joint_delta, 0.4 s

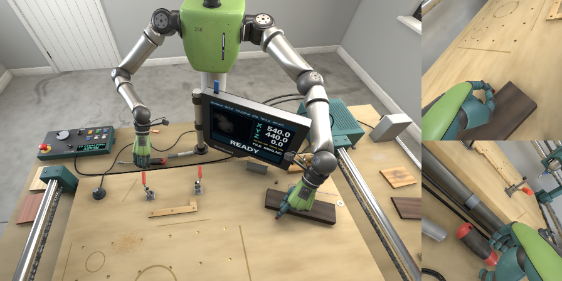R joints 33 43 -48 102 26 -61 30, 573 -225 22, 9 -12 -99, 96 28 5, 46, tips 15 16 124, 21 77 125, 4 77 125, -12 78 122, -27 80 110. L joints 76 39 -82 38 -78 57 155, 711 394 96, -17 -7 -98, -93 33 14, 0, tips 33 -78 95, 29 -110 121, 6 -40 64, -10 -38 59, -22 -37 54. Camera 1066 165 884, -60 -10 -79, -16 99 -1

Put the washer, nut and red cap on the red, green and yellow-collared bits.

R500500500499500500500501t500500500i500501500m500500500r500500500l500499500 L500497499492498497504500t500500500i500501500m500501500r500500501l500500500
